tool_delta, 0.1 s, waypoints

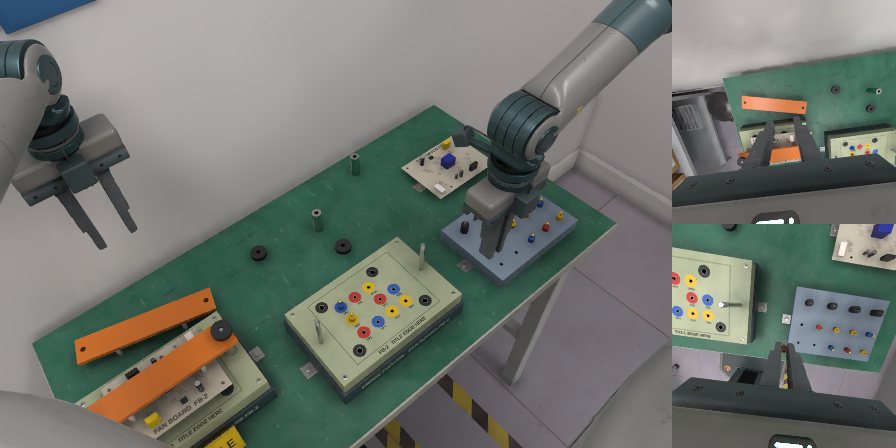R 206 713 524, 0 100 0, 79 0 61, 10. L -360 558 469, 0 100 0, 79 0 61, 35. Base. Camera 819, -6 77 64, 100 7 0

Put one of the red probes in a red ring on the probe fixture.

R517395467500500500490 L501499501500500500500 B500500500
